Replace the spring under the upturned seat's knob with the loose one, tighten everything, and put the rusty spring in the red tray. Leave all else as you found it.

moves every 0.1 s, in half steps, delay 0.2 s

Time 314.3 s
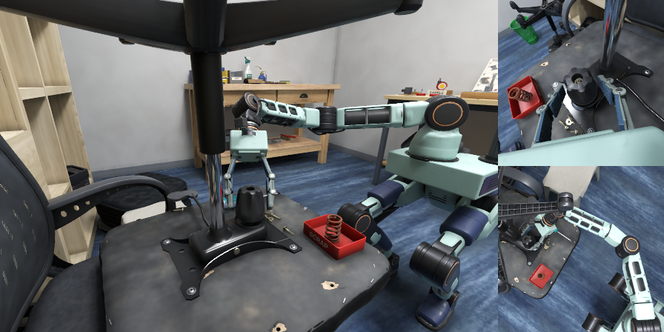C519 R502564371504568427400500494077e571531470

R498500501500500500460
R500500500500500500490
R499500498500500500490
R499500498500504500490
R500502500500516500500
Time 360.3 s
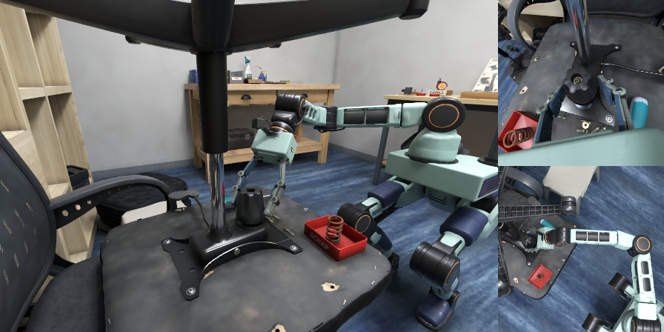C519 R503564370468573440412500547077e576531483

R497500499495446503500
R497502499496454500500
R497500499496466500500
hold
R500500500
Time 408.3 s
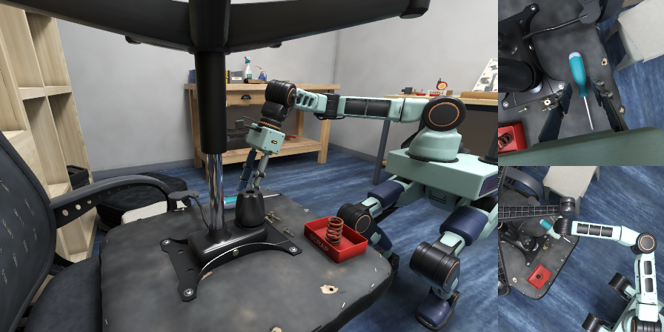C519 R499572404471594485455501589046e576519484

R499522498512502476500e478496437
R499522498509500484500e482500449
R499520498508500489500
R498512501
R500504500502500499500
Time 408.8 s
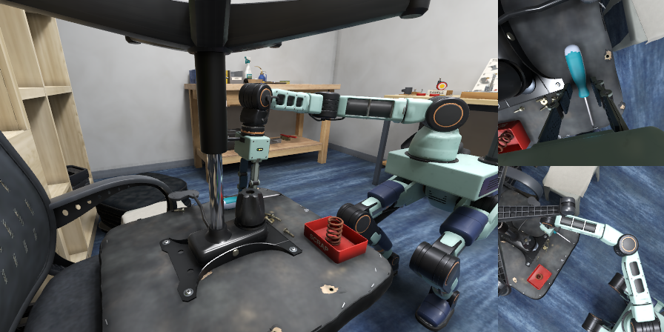C519 R499578403494600497455500589046e569517466

hold
R500498500500500500460
R498498501500500500460
R498500501500500500460
R500500500500500500463
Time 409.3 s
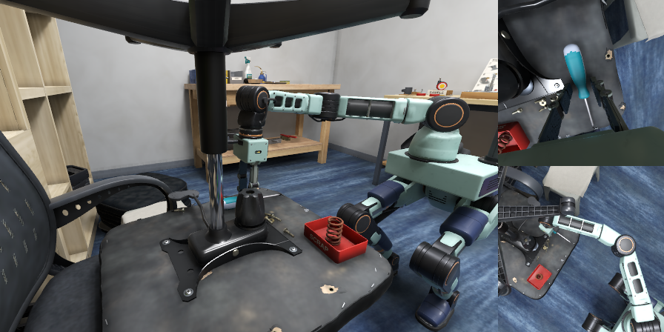C519 R499579404495600498455500589042e568517464

hold
hold
hold
hold
R503488501496500509500
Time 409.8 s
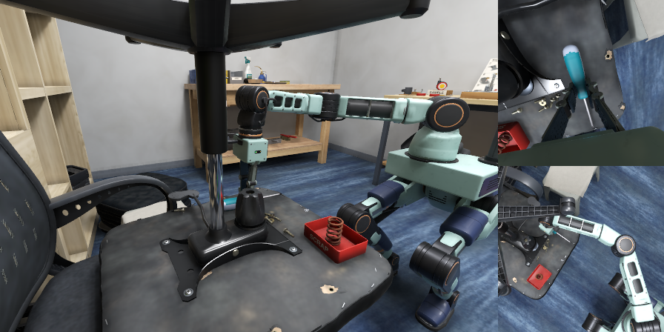C519 R499579404495600498455500589021e568517463

R505478502492502515500
R505468502492506523500
R508468498492510527500
R508466498491514530500
R507468496490514528500e521500548
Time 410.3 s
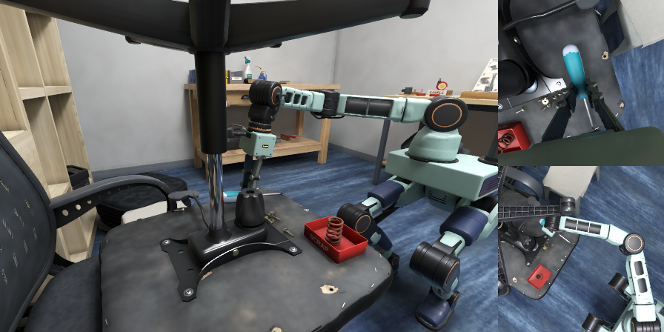C519 R500574404481598494458498591021e571516472

R507470496490514528500
R507470496491516530500
R507470496493516529500
R509468495494516531500
R508468494494514531500
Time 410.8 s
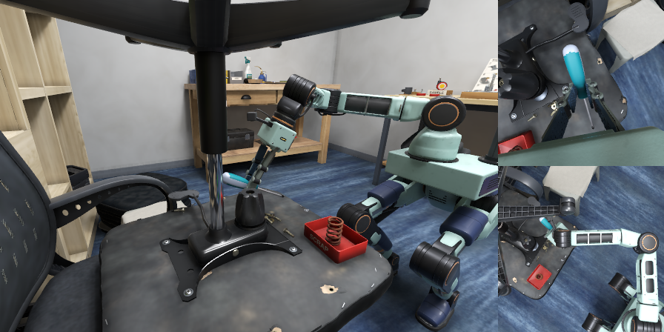C519 R502565403453588491473496596021e577515485

R506464494492512531500e510502515
R504462491489510531500
R505460488487506532500
R506454486488502533500
R504454482488498533500
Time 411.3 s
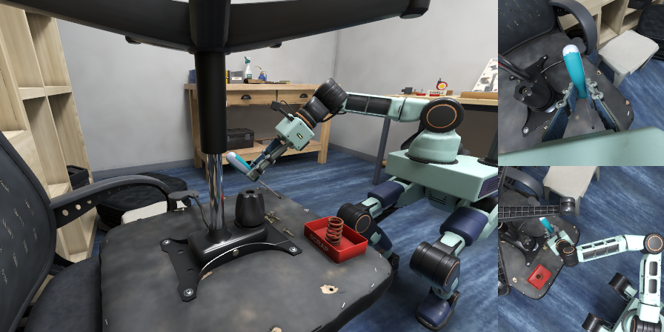C519 R504555401428569492486498599021e580514490

R500450479490492532500
R499448478489488531500
R500448475490484528500e514522522
R499448473492480527500
R498450471492476527500
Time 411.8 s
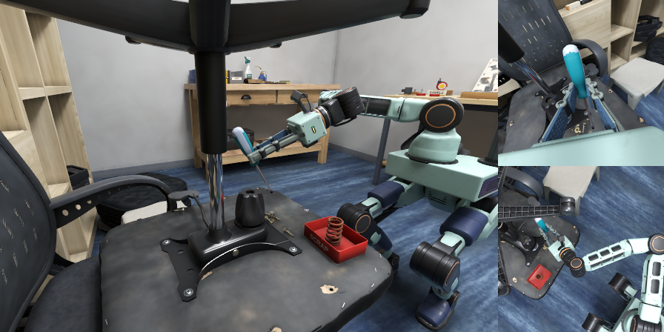C519 R504542395412543481480503598021e583516495

R498450474491474525500
R497452472492474524500
R498452470492474524500
R497458465492472523500
R500468462491470518500
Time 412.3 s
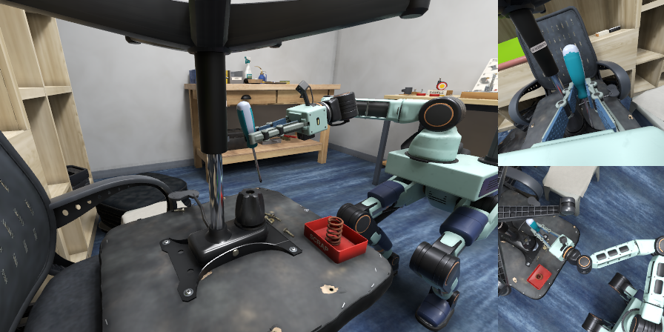C519 R504528388411519458458503591021e588521501

R500478457492470515500
R500486453493468513500
R501496454496470509500
R502502461497476506500
R502502470497482504500
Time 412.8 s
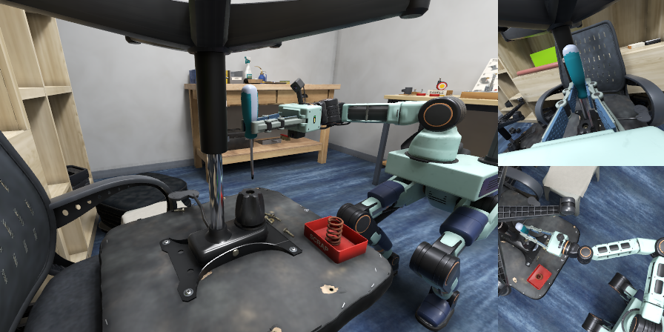C519 R503521376425503434434500575021e590528503

R501502477498486501500
hold
R501500497
R500500500
hold
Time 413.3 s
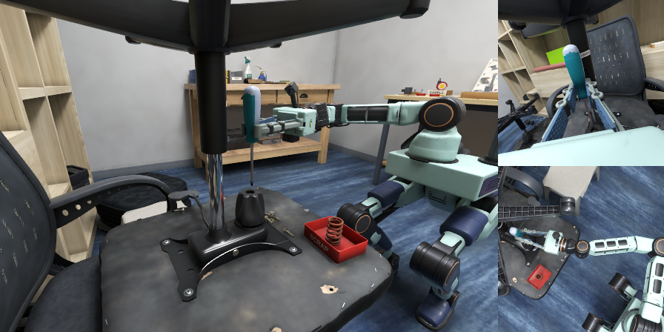C519 R504521370434500425425500566021e589529501

hold
R495502496500498500500
R493506490500496500500
R494510494500496500500
R497512499500496500500
R498508501
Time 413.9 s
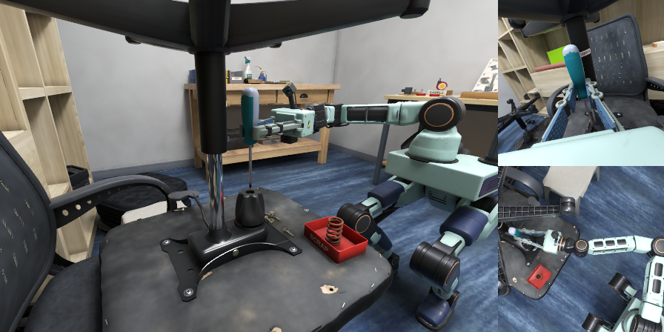C519 R502522368436500423423500564021e588529500

hold
R500500500
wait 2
R501508497
R501516493498502501500
R500516496
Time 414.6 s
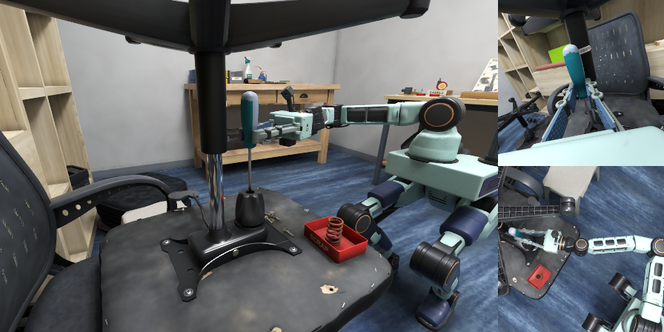C519 R502524368437500423423500563021e588530500

R502510499
R500506500502500499500
hold
hold
hold
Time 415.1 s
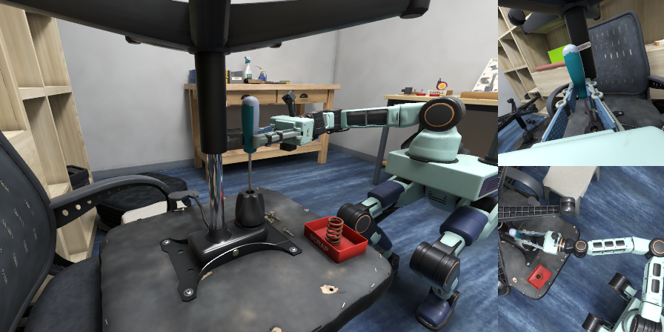C519 R503526368436499423423500564021e588535499

R499506507
R500504513
R498504505
R496504497
R501504497
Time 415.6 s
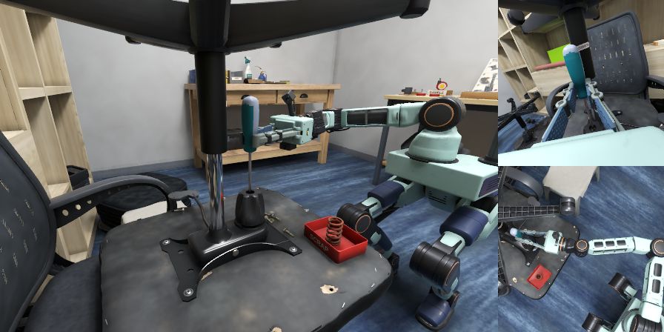C519 R503526369436499423423500564021e589534500

R505504504
R503504501
R497506495
hold
R500502500
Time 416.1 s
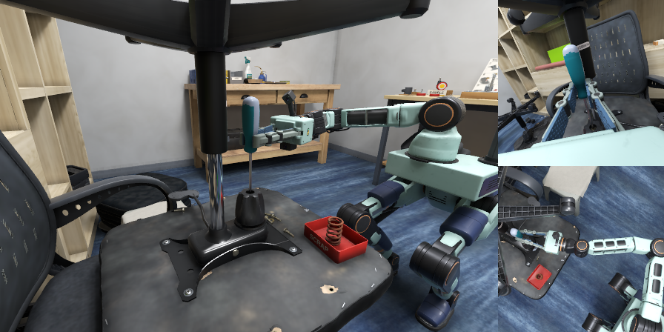C519 R503527369436500423423500564021e589534500

R499502503
hold
hold
R500502500500510500500
R500502500500522500500
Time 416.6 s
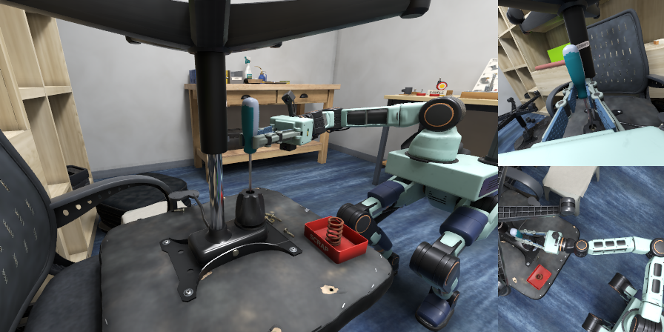C519 R503527369436500423423500564021e589534500

R502502499500532500500
R504504498500540500500e474532455
R504502498500544500500e460498446
R504502498500546500500e450472436
R504500498500544500500
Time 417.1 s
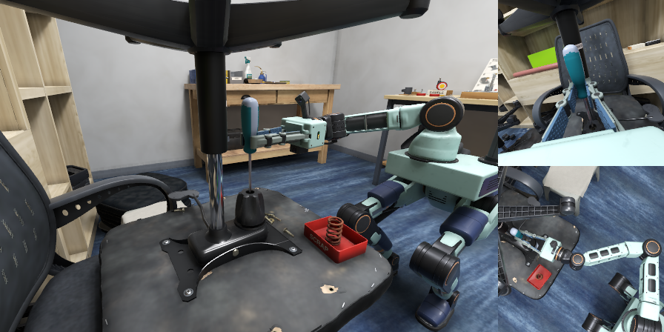C519 R503527368418500443443500582021e585541494

R501500497500546500500
R501500497499546498500
R501500497499544498500
R503498496497536499500
R504498498497528499500
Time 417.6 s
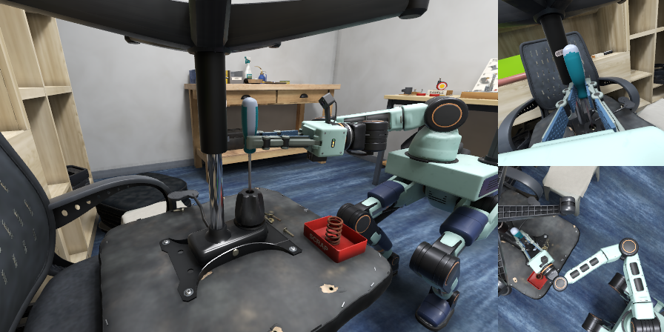C519 R503527368402500482482499598021e572539471

R502492499497516499500
R500490500499502498500
R501488502500482500500
R499490503500464504500
R500494504501450506500
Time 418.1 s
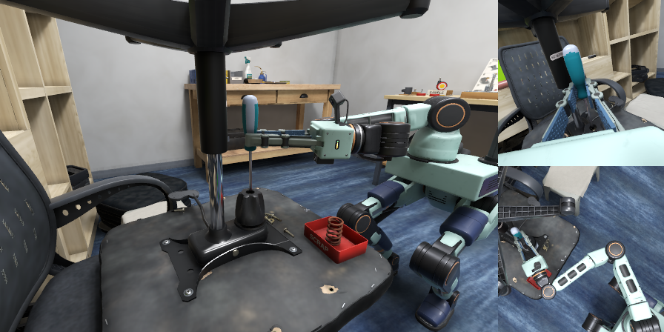C519 R504526367400500497497500600021e568538456

R503500505500442504500
R504502507499436503500e569508640
R503500505499434503500
R499498507499434503500
R497500508500434500500
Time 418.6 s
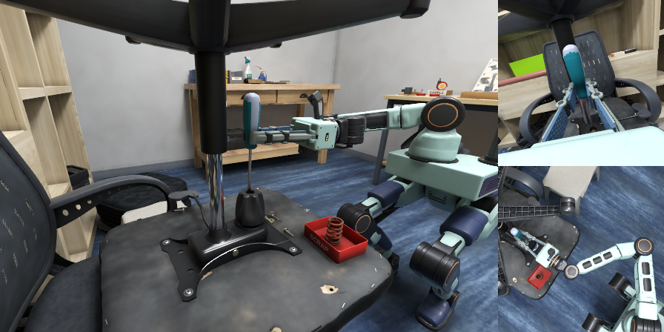C519 R504525369414496450450500586021e580539487

R497500506502434499500
R495500503502434499500
R494500501503436496500
R493498499505438497500
R494496497506444499500
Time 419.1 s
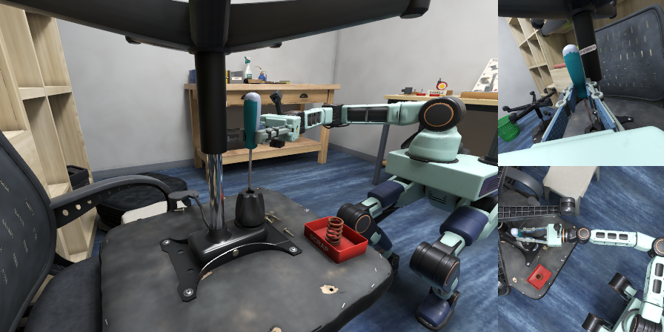C519 R502525370459496409409499541021e589530502

R495496496506450499500
R498498496504464498500e459492431
R501500497502484499500
R502500499
hold
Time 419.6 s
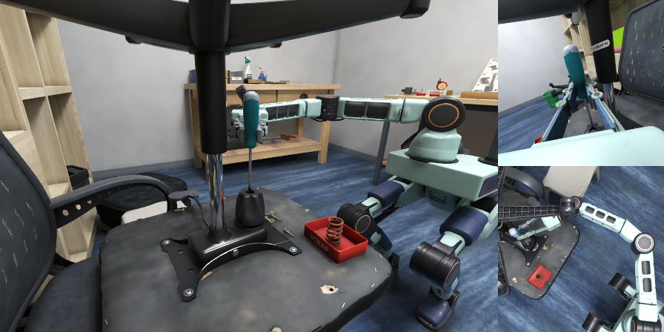C519 R501524369502500400400500498021e576520484

hold
R501500502500492500500
R499500503500484500500
R498500501500480500500
R498500501500482500500
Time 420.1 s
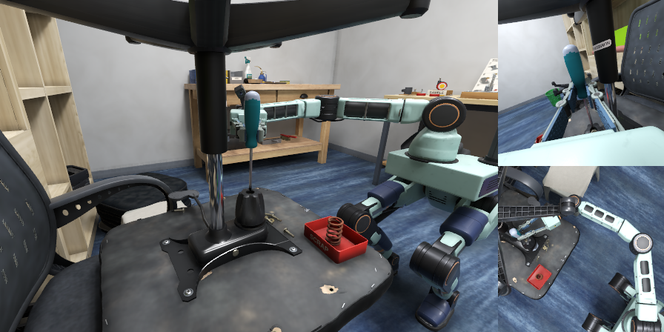C519 R501524369506500400400500494021e575520482

R499500498500490500500
hold
hold
hold
hold
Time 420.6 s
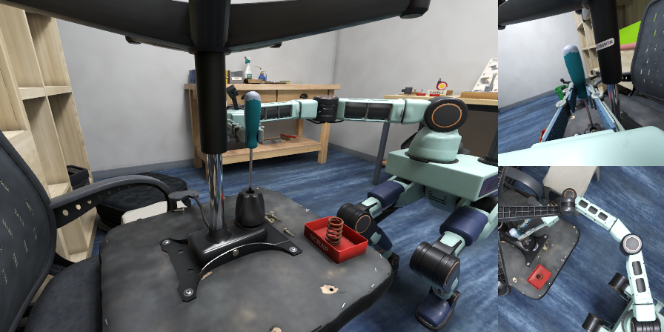C519 R501524369517500401401500483021e571520472

hold
R499510503
R498520505
R498516501
R502504495
R502504499
R501504506
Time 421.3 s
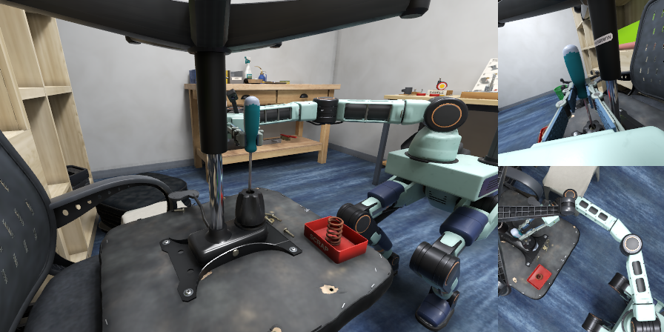C519 R501526370516500401401500484021e571522472

R501504502
R503506494
R503506494500510500500
R500508500502522499500
R499504503500536500500e546508591
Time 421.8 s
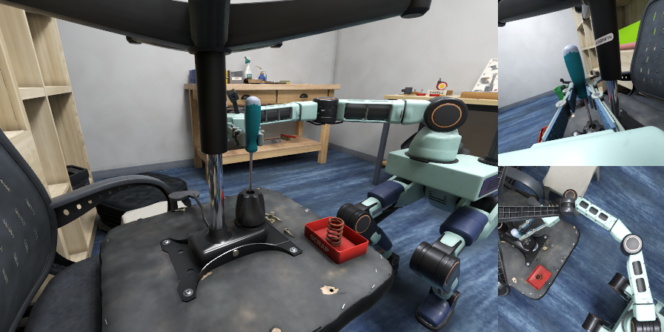C519 R501526370516500401401499484021e571522473

R501504502500546500500
R504504503500548500500
R504504500500548500500
R504504500500548500500
R504504500500550500500
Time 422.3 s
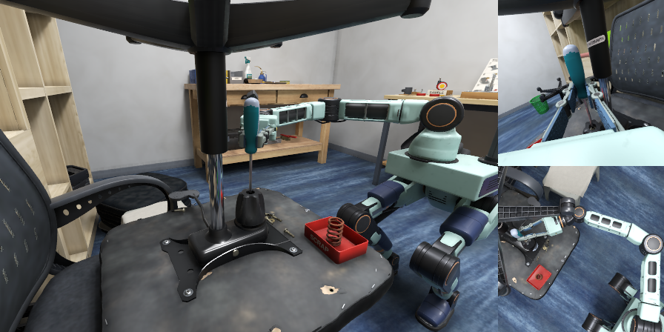C519 R502527369482500402402500518021e583523494

R504504500500550500500
R504504498500550500500
R504502498502548499500e488522481
R504502498502548499500e475514466
R504502498500550500500
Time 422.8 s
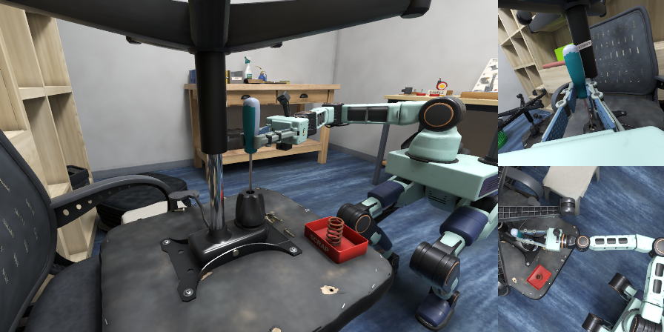C519 R503527369443499418418500557021e589530502

R504502498500550500500
R502500499500550500500
R501500497500550500500e444502398
R501500497499550498500
R500498496499548498500
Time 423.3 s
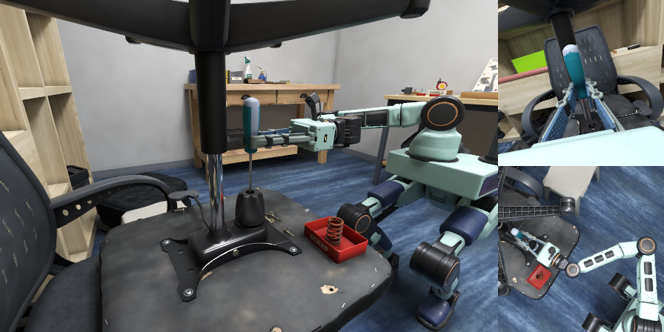C519 R504527369410499456456500590021e579536486

R502498495500544500500
R503498496500536500500
R502494499499520498500
R500490500499502498500
R501488502500480500500
